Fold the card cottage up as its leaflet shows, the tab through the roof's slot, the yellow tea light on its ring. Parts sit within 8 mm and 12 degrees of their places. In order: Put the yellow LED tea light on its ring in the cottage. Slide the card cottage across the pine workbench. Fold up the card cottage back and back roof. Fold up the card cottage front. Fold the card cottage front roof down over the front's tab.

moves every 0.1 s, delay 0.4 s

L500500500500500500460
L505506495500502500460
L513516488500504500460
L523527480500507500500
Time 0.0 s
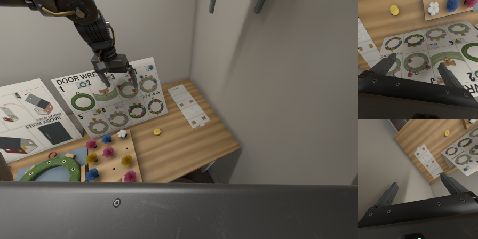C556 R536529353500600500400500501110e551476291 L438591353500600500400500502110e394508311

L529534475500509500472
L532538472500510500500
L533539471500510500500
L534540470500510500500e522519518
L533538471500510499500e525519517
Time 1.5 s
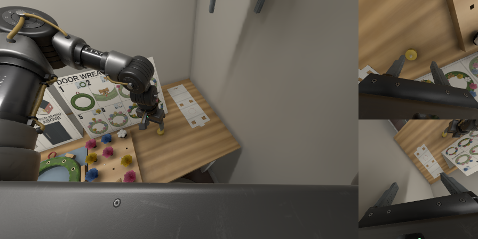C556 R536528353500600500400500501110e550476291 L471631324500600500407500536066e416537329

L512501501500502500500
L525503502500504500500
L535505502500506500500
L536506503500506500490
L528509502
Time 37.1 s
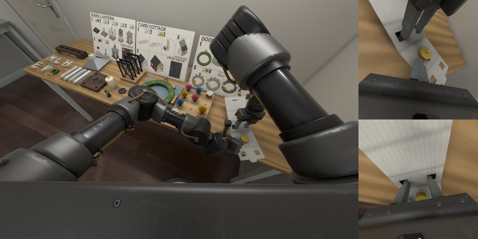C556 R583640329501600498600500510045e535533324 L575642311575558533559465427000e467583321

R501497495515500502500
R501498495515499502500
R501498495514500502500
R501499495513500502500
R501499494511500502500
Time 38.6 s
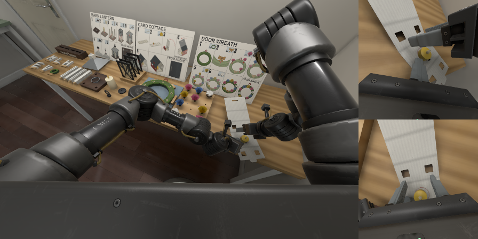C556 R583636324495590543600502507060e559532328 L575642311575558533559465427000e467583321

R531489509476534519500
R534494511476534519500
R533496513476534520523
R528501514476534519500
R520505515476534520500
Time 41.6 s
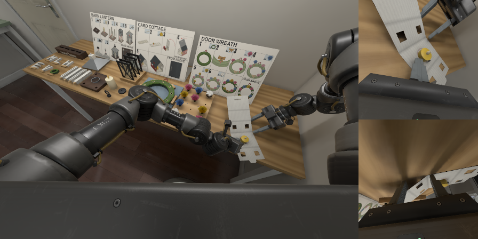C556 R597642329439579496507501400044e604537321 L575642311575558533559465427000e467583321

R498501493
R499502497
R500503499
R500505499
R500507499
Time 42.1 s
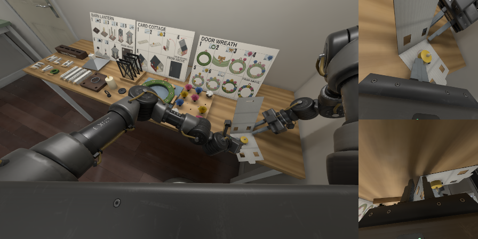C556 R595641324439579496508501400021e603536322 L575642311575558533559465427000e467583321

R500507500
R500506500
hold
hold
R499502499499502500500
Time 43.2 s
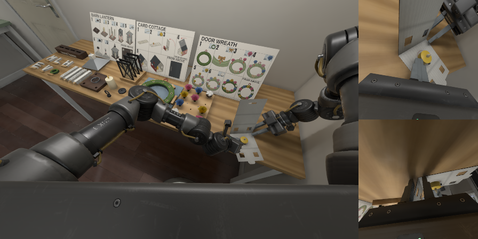C556 R595642322439579497505500400022e603537322 L575642311575558533559465427000e467583321

L497501500499503503500
L494492496499505502500
L492487485497503500500
L490487471494500497500
L488492456492496495500
L488497449490493493500
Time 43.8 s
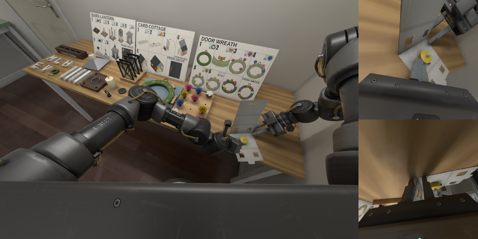C556 R595643322439579498505501400021e603537322 L574642311575558532558465427000e467583322

L488500444489491492500e504527487
L490504444488491491500e509525485
L496515455488491491500e512525482
L503526470488491491500e511530478
L509530491488490492500e502534478
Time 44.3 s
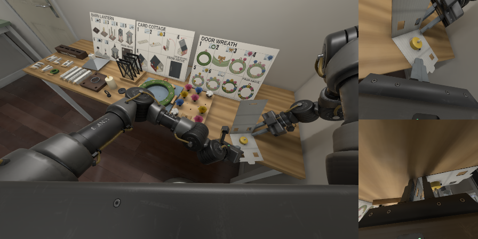C556 R595642322438579497505500400021e603537321 L569637293578556528558453433000e464589319

L511526505487490493500e491538478
L512519516486490493500e482537480
L511512520485491494500e481530483
L508498517485491494500
L505485512484490494500
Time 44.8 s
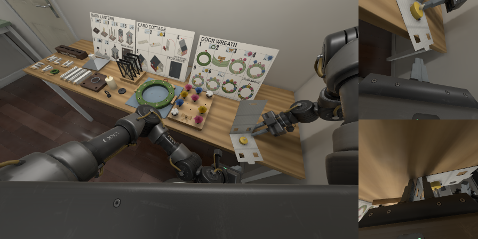C556 R595643322438579497505501400021e603537322 L569646278581551529559434454000e466604310

L502477508484490494500
L501474509484490494500
L500476513482488493500
L500478517479486492500
L500480520474483490500
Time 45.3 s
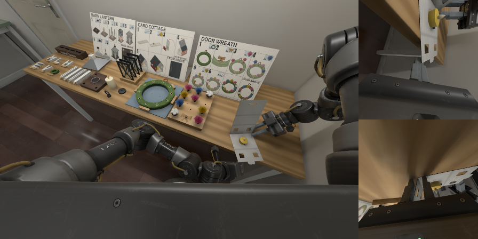C556 R595643322438579497505500400021e603537322 L573647284581551529557420482000e459615304

L500481522470481489500
L499485523468480488500
L499489524467479488500e501520473
L499494526467479488500e503516475
L500498527467479488500e506514474
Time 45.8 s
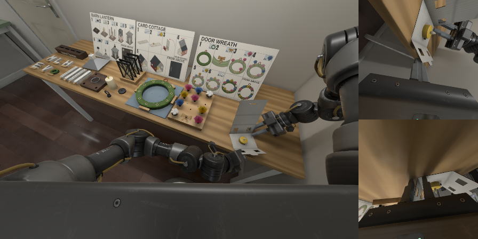C556 R594643322438579497505501400021e603537322 L572636291581551530545414523000e455624295

L499502524470481489500e505512478
L499504518475485490500e502505490
L499497505479491491500e501504494
L499489492482496491500e500502497
L497479487482499490500e500499501
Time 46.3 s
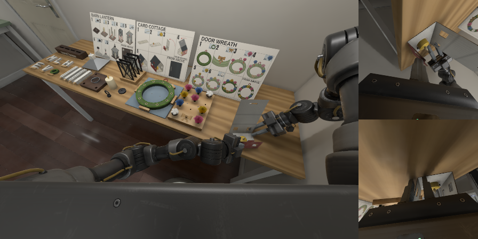C556 R594643322438579497505501400021e603537321 L572632302581551529513436576000e457632282

L494473491482500490540e501496506
L490466503481500490500
L487462513481501490500
L486463524481501490500
L486468531481501490500
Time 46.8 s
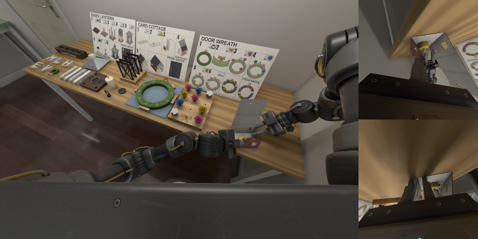C556 R594643322438579497505501400021e603537322 L571627302586547522496464593000e456632282

L489477537481501489500
L494487539481501489500
L498496540481500489500
L500501540482500490500
L500503538484500491500
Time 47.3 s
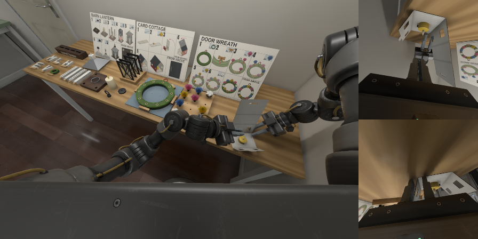C556 R594643322438579497505501400021e603537322 L565611311593537508493496600021e455626292

L500502533486500492500
L500502521491500495500
hold
hold
hold
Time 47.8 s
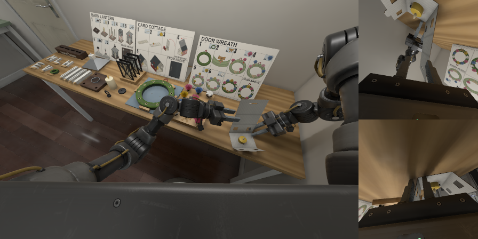C556 R594643322438579497505501400021e603537322 L564609329598522499496526596040e455623296

hold
hold
hold
L501501501
hold
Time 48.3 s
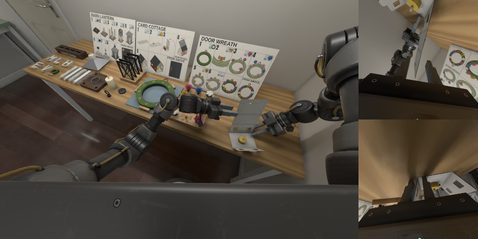C556 R594643322438579497505501400021e603537322 L564610332598519497496531595040e455623297

hold
L501501500
hold
L502501501500500500486
L508499504500503500500
L515499506500505499500
L519499505500505499500
L518501502499502500474
L512499500
hold
L501501501
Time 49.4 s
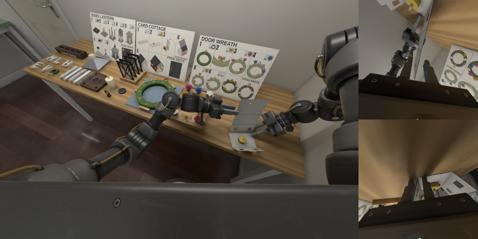C556 R594643322438579497505501400021e603537322 L568610334598518493501531595026e458619300

L501501500502500500500
L501499495508500500500
L501498488517500500500
L500497480526500499500
L500498476531500499500
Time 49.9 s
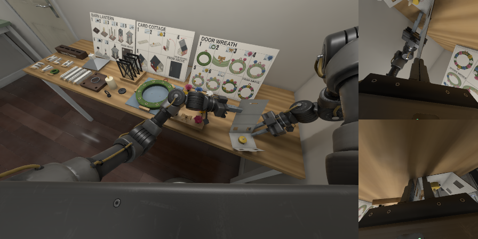C556 R594643322438579497505501400022e603537322 L571609334598518492501532595000e461617301

L500499473534500499500
L501501473535500500500
L501504473536500500500
L501507474536501500500
L501510475536501499500
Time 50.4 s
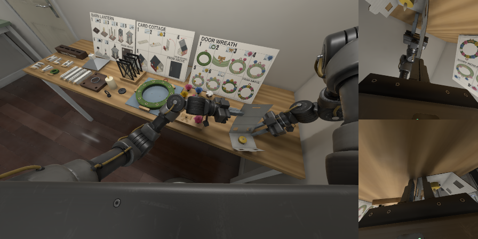C556 R594643322438579497505501400021e603537322 L571608326598519499501497600000e457623295

L501512476535501499500
L501514476535500500500
L501515477535500500500
L501517479536500499500
L501518481536501499500
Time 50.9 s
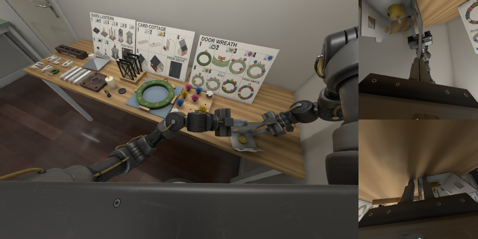C556 R594643322438579497505501400021e603537322 L571610313598516509501442582000e451631286

L501519483536500499500
L501519485535500499500
L501518489535500499500
L501515494534501499500
L501512498530501500500
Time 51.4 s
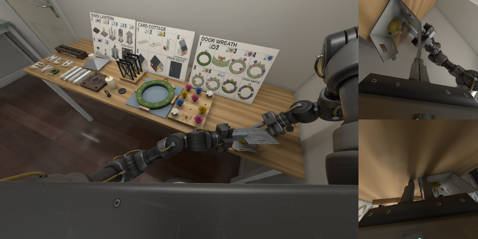C556 R594643322438579497505501400021e603537322 L571617303598507516501407536000e445638275

L501508499523501500500
L501505500513500499500
hold
hold
hold
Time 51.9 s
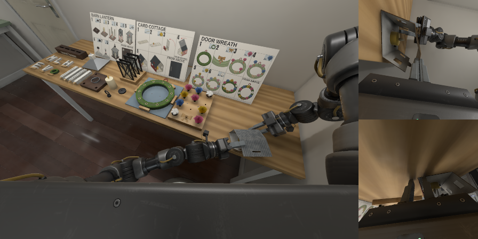C556 R594643322438579497505501400021e603537322 L571624299598497517500401484000e442639273

L501501502
L501503503500500500500
L501505504
L501506504
L501506504
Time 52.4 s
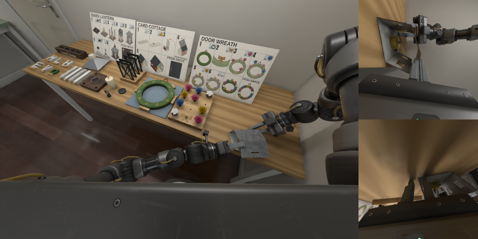C556 R594643322438579497505501400021e603537322 L571625299598495517500403476000e442639273

L501505503
hold
L502503502
hold
hold
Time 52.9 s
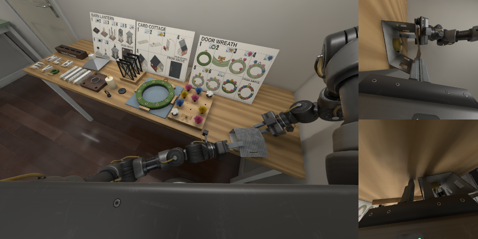C556 R594643322438579497505501400021e603537322 L571627301598495518499403476000e442639273

hold
L502499503503500500500
L502497505508500500500
L502494508514500500500
L501492509518500500500
L501491510520500499500
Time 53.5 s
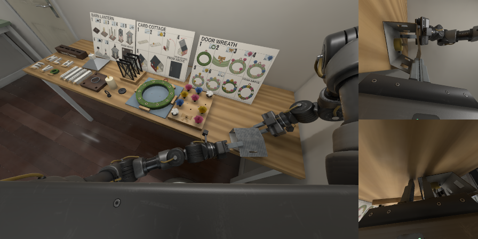C556 R594643322438579497505501400021e603537322 L571628301598495518499403476000e442639273

L501491510521500499500
L501493510521500499500
L501494509521500499500
L501497507517500500500
L502499505513500500500
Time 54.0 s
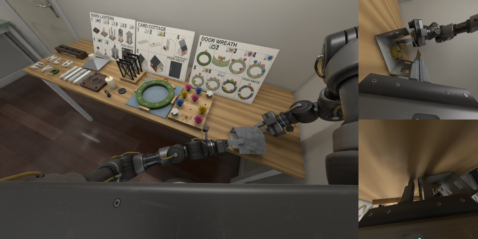C556 R594643322438579497505501400021e603537322 L571625304598491516500412452000e441636279

L502501503507500500500
L502502501504500500500
hold
hold
L501501501500500500500
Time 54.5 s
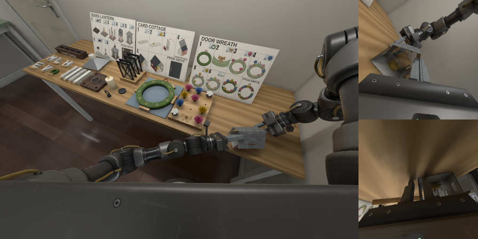C556 R594643322438579497505501400021e603537322 L571622307598487513499427431000e441634284

hold
hold
hold
L501501501500500500500
hold
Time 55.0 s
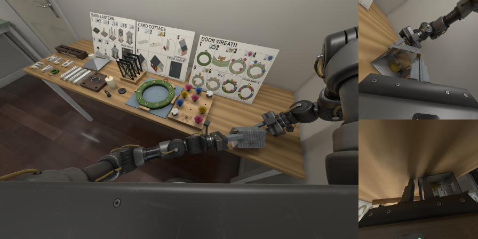C556 R594643322438579497505501400021e603537322 L571622308598487513499428431000e441634285

hold
hold
L501501501500500500516
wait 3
L500500500
R500503500 L494501499502500500500
R500499500 L485503497502500500540
R503492500500501500500 L476500494501500500540
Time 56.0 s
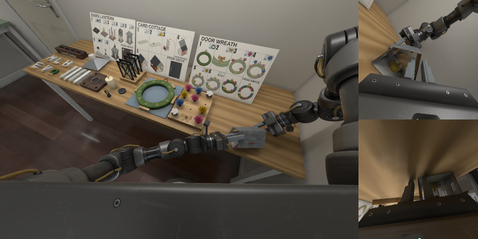C556 R594643322438579497505501400021e603537322 L571622308598487513499428431016e441634284

R508484500500503500500 L471493490500500500540
R513478499500504500500 L467481485500500500540
R517476498500504499540 L465472481500500500540
R519475497500504496540 L466470480500501500540
R519474494500503492540 L471474483500501499528
R519474490500501487540 L481482488
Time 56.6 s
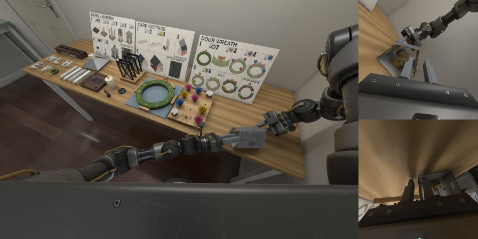C556 R596639322438579498503500400021e604533320 L561621304598487513500429430042e430634282

R519474487500500483540 L490491494
R517478487500500484533 L498497498501500500500
R514483489499500487500
R509490493499500492500
R505496497
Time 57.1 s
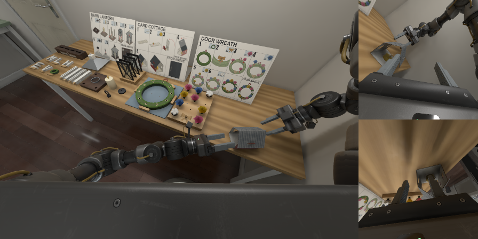C556 R605627319448585501498501400062e598519318 L548609297598486512499429430090e419634281

hold
hold
R500500500
hold
hold
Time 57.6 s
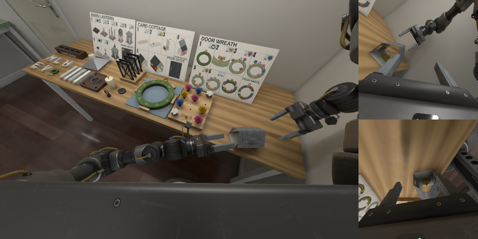C556 R610621315462593501498500400090e591514319 L548609297598487512499429429090e419634281

R499499499 L499500500
hold
hold
hold
hold
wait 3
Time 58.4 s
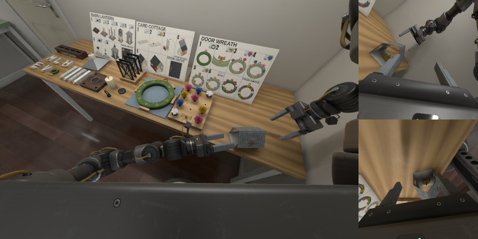C556 R610621315462592501498500400090e591514318 L548609297598486512499429429090e418634281

hold
hold
hold
hold
hold
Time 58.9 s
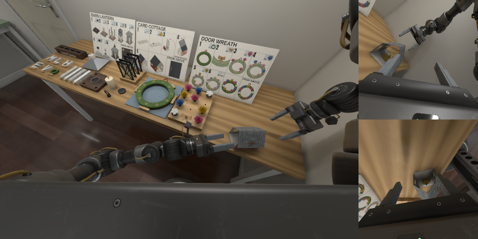C556 R610621315462592501498500400090e591514318 L548609297598487512499429429090e418634281

hold
hold
hold
hold
hold
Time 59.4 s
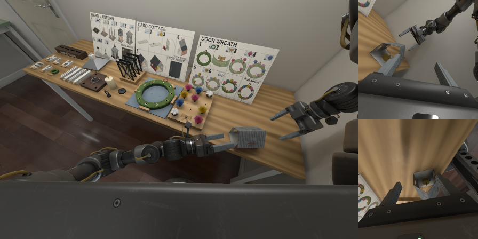C556 R610621315462592501498500400090e591514318 L548609297598487512499429429090e418634281

done
